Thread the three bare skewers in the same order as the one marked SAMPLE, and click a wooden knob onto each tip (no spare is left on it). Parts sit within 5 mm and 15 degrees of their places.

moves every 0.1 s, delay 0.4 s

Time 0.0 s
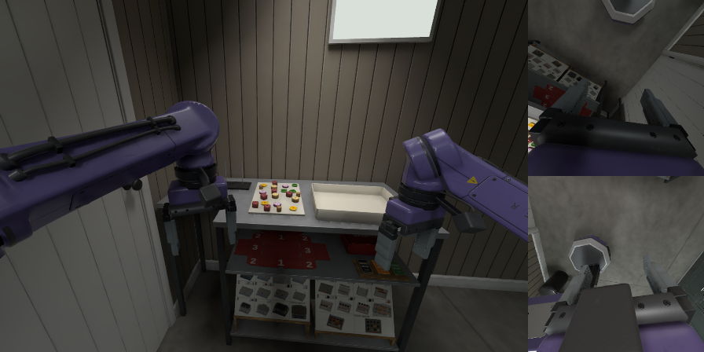C520 R572577335500600500595500531094e620564281 L472566333500600500405500469094e441529257 E482519

hold
R500498500 L500498500
R500493500e500493500 L500493500e500493500
R500486500e500486500 L500486500e500486500
R500477500e500478500 L500478500e500477500
R500470499e499471500 L500470499e501473500
R500465499e498466499 L500465499e502472501
R500467500e499467499 L500467500e501472501
R500467500e499468500 L500467500e501471501
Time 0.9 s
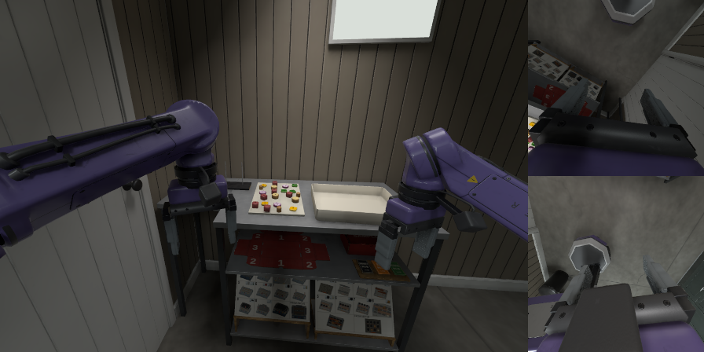C520 R572577335500600500595500531094e620564281 L472566333500600500405500469094e441529257 E482519

R500469500e500469500 L500469500e500470500
R500469500e500470500 L500469500e500469500
R500470500e500470500 L500470500e500469500
R499469500e500469500 L500469500e500469500
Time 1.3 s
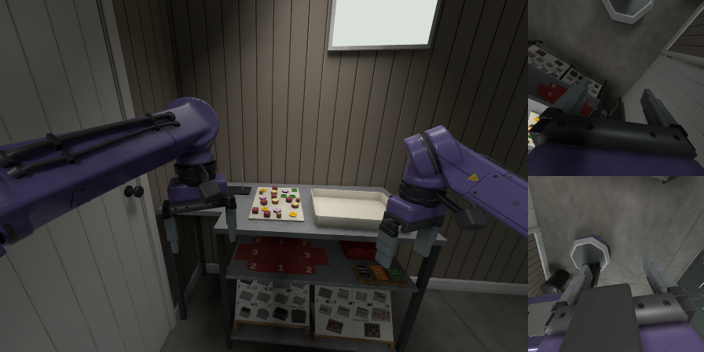C520 R572575335500600500595500531094e620562281 L472565333500600500405500469094e441528257 E482519

R499469500e500469500 L499469500e500469500
R499470500e500470500 L500470500e500469500
R500470500e500471500 L500471500e500469500
R500470499e500470500 L500470500e500469500
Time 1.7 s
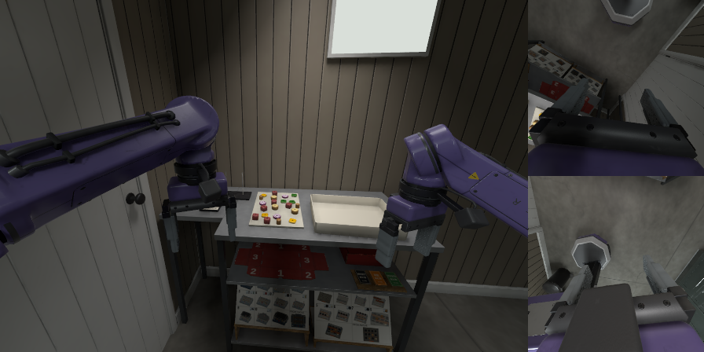C520 R572575335500600500595500531094e620561281 L472564333500600500405500469094e441528257 E482519

R500471499e501471500 L500471500e499469499
R500476499e502475500 L500476500e498469499
R500484500 L499484499e498477499
hold
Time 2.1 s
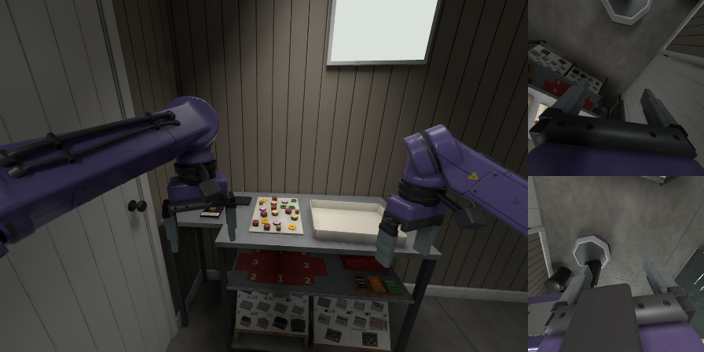C520 R572575335500600500595500531094e620562281 L472565333500600500405500469094e442528257 E482519

hold
L500498500
hold
hold
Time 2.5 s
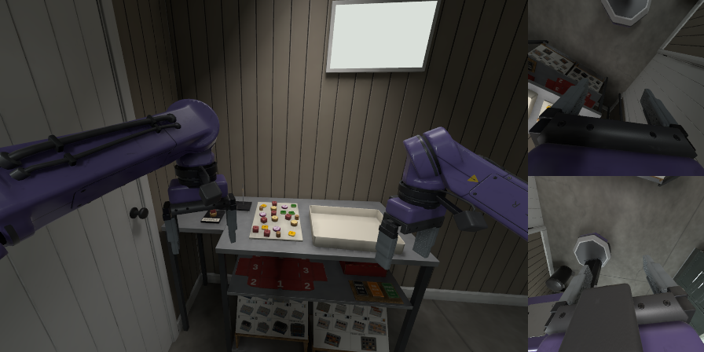C520 R572577335500600500595500531094e620564281 L472566333500600500405500469094e441529257 E482519

hold
hold
B502500498
B507500493
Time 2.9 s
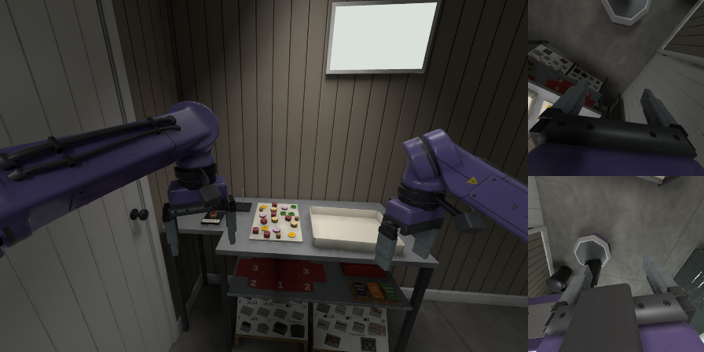C520 R572577335500600500595500531094e620564281 L472566333500600500405500469094e441529257 E482519

B515500484
B524499474
L500501504 B533499465
B541498458
L501501503 B548498452
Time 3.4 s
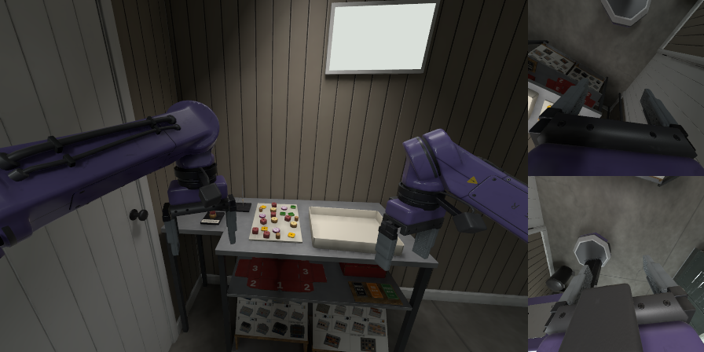C520 R572577335500600500595500531094e620564282 L472566333500600500405500469094e441529259 E482519

B555497444
B561497438
B566496431
B570495427
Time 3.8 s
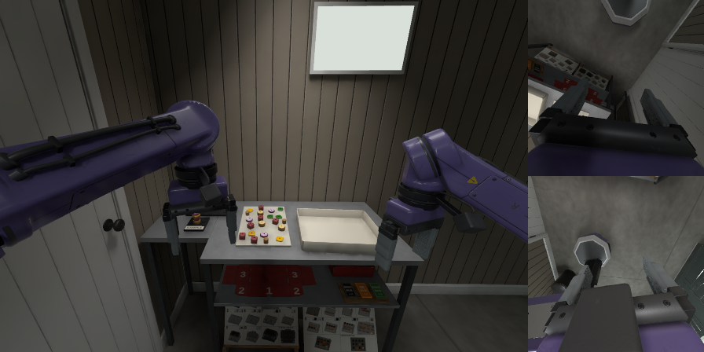C520 R572577335500600500595500531094e621564282 L472566333500600500405500469094e441529261 E482519

B574495423
L502500501 B576495423
B578494421
B578494419
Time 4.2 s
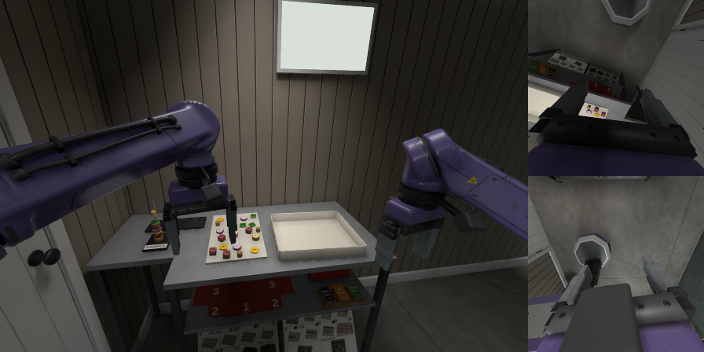C520 R572577335500600500595500531094e621564281 L472566333500600500405500469094e442529257 E482519

B578494420
B576494423
B574494424
B571495428
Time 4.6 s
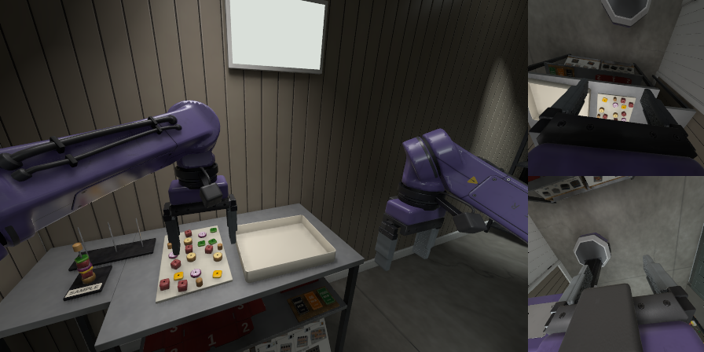C520 R572577335500600500595500531094e622564281 L472566333500600500405500469094e442529263 E482519

B567495433
B562496438
B555496443
B548497452
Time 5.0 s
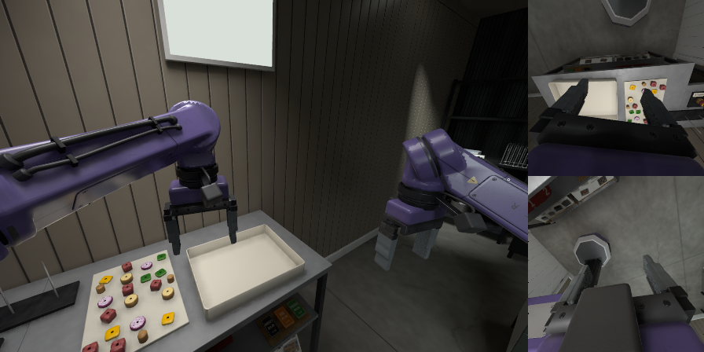C520 R572577335500600500595500531094e621564281 L472566333500600500405500469094e442529262 E482519

B541497458
B534498468
L499499497 B526499476
B517499486
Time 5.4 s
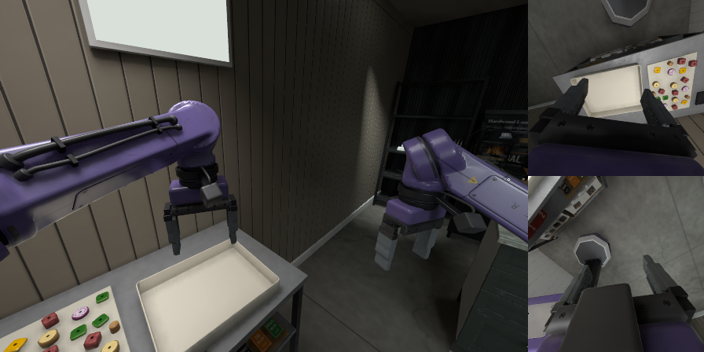C520 R572577335500600500595500531094e621564280 L472566333500600500405500469094e442529256 E482519

L498499497 B508499493
hold
hold
L500499498
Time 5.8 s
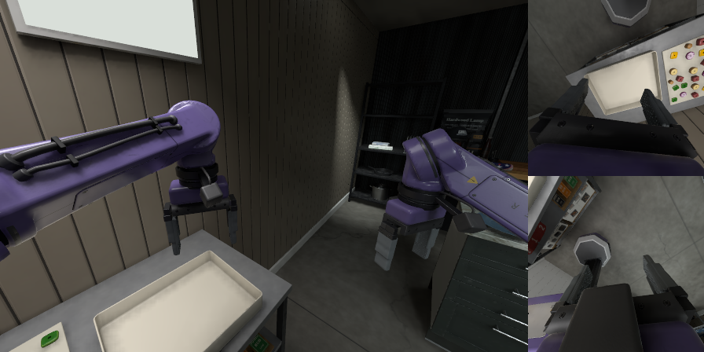C520 R572577335500600500595500531094e620564281 L472566333500600500405500469094e441529257 E482519

hold
hold
hold
hold
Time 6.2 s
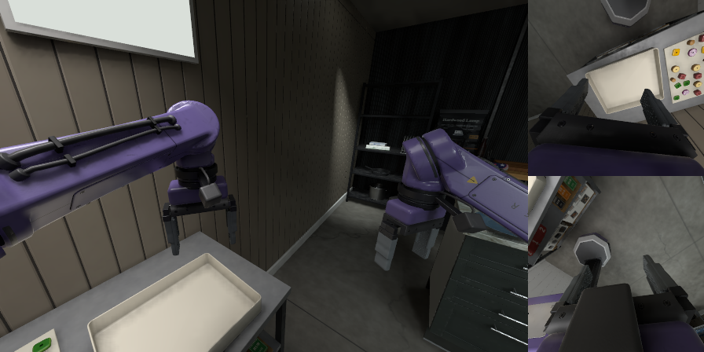C520 R572577335500600500595500531094e620564281 L472566333500600500405500469094e441529257 E482519

hold
B500500500 E504501
E522505
E550512
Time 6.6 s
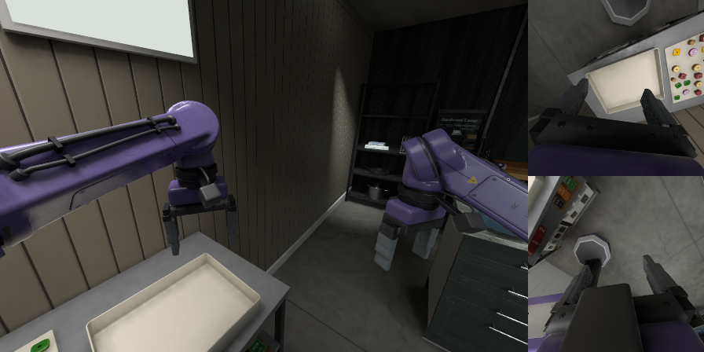C520 R572577335500600500595500531094e620564281 L472566333500600500405500469094e441529257 E482519

E585520
E617527
E642533
E657536
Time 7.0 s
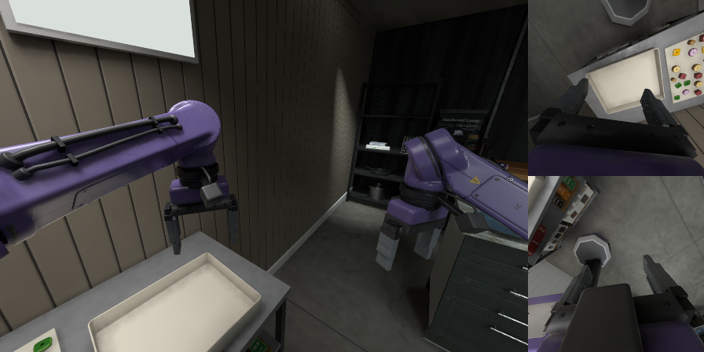C520 R576577333500600500596500528094e622564277 L475566334500600500404500472094e442529259 E484520

E661537
E652535
E633531
E603524
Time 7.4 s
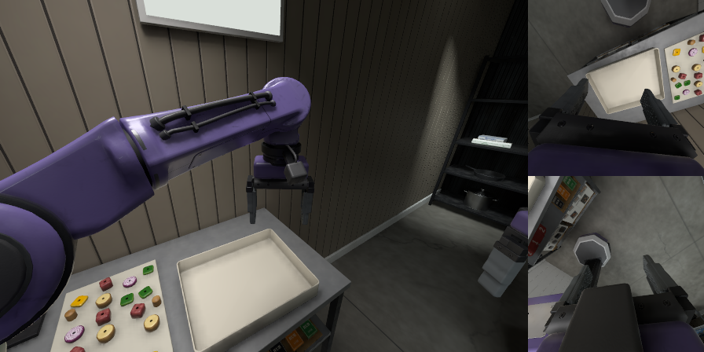C526 R614574290500600500598500483094e632561219 L525564335500600500402500517094e462527282 E510526

E566516
hold
hold
hold
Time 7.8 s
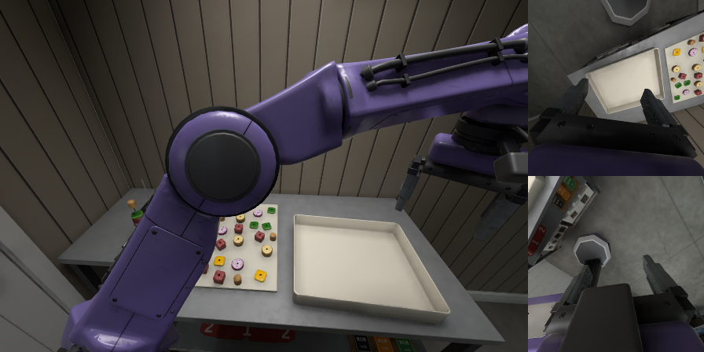C534 R630571215500600500571500430094e604558147 L582560303500600500429500570094e500523295 E545534

hold
hold
hold
hold
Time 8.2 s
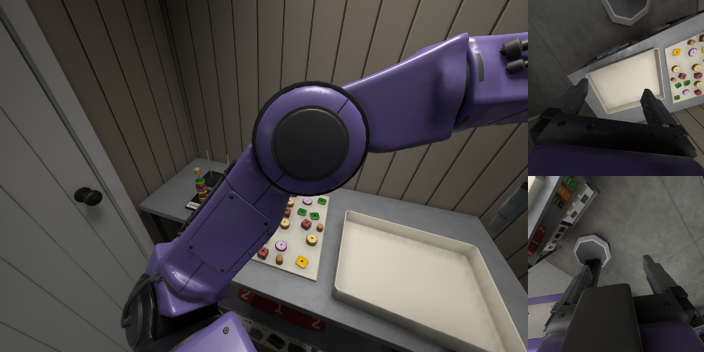C537 R626570193500600500558500419094e588557131 L593560288500600500442500581094e511522295 E555536

L500502501500499500500
L499508502498497501500
L498518504496492503500e500501502
L497530508492486505500e500501504
L496543512489479507500e500501505
L494554518486471508500e499501507
L491564526483462509500e499501509
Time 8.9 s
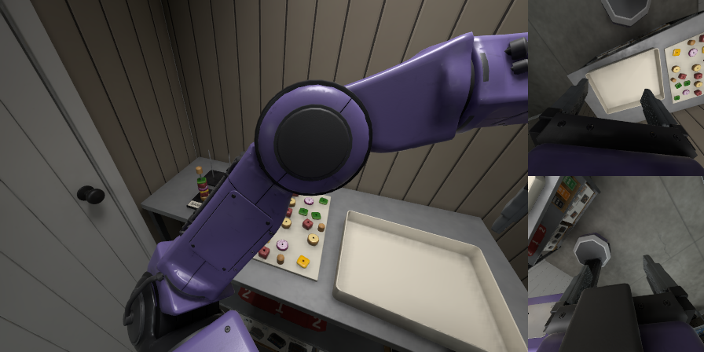C537 R626570193500600500558500419094e588557131 L593561289500600500441500580094e511523295 E555536

L487571535482453510500e497501511
L483575547481444510500e497501512
L479576559481436509500e496501513
L473576572483428507500e494500513
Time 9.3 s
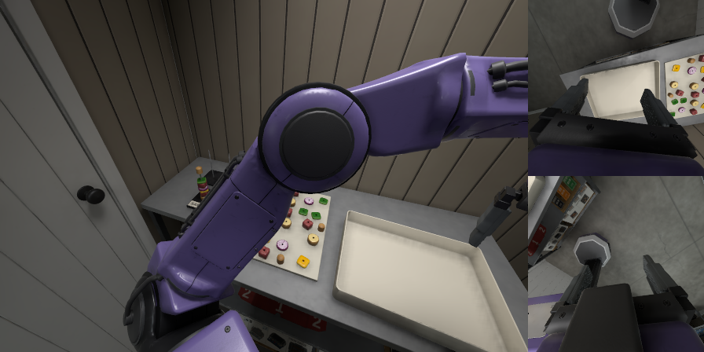C537 R626570193500600500558500419094e588557131 L592573292494599488425504565094e511523297 E555536

L466573586486421506500e493500513
L455568598489416505500e492499513
L441562608493413505500e492499512
L427555613497413505500e491498511
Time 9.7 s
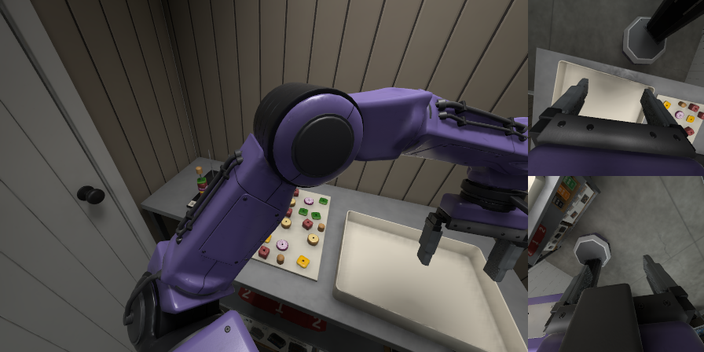C537 R626570193500600500558500419094e588557131 L587596305498594465401503513094e510524301 E555536

L412547611500415505500e491498509
L401539603503419505500e492498507
L395530590505425505500e492498505
L396522574506433505500e494497503
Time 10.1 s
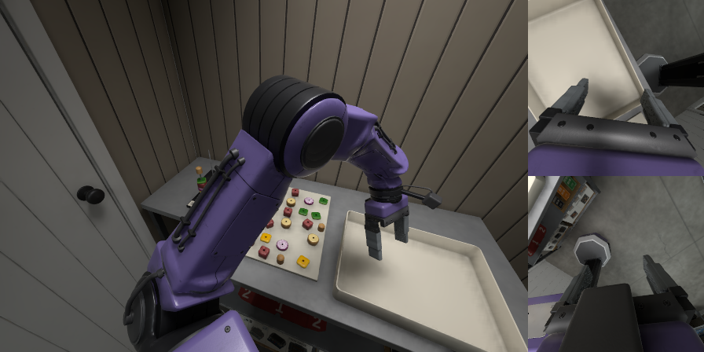C537 R626570193500600500558500419094e588557131 L574617334526589463426494433094e508523305 E555536

L404515557506444505500e495498502
L419510541506455505500e497498501
L440506526504468504500e498499500
L464503514503481503500
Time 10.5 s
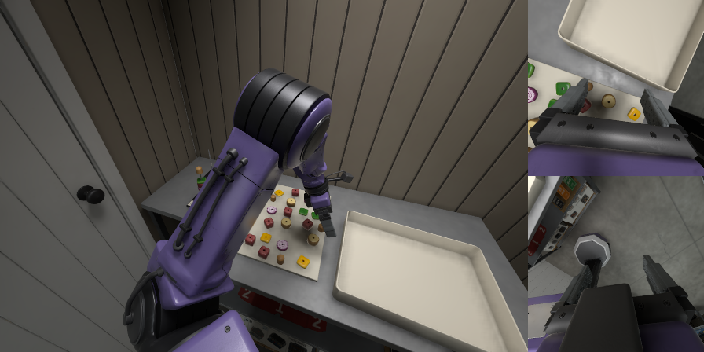C537 R626570193500600500558500419094e588557131 L545629365541591494502493400094e505523308 E555536

L483501506
hold
hold
hold
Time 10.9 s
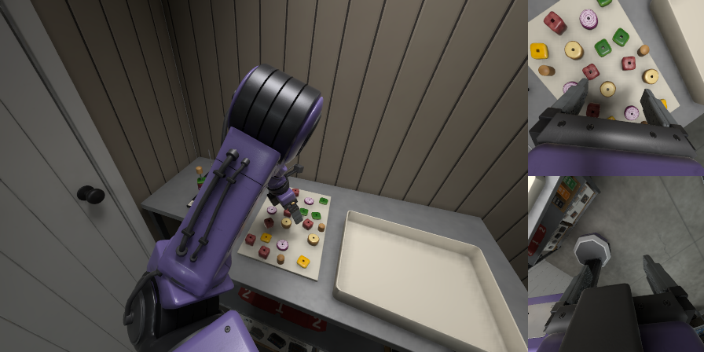C537 R626570193500600500558500419094e589557131 L519633378533593518550499414094e504522309 E555536

L500500500500500500460
L500500500500500500460
L500500500500500500474
hold
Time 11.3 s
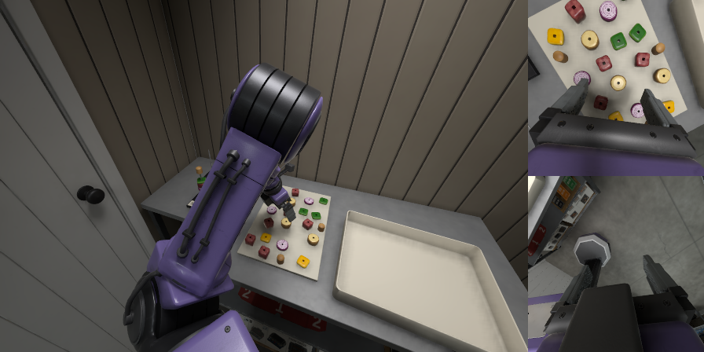C537 R626570193500600500558500419094e588557131 L518633378532593520553500415094e504522308 E555536

hold
hold
hold
hold
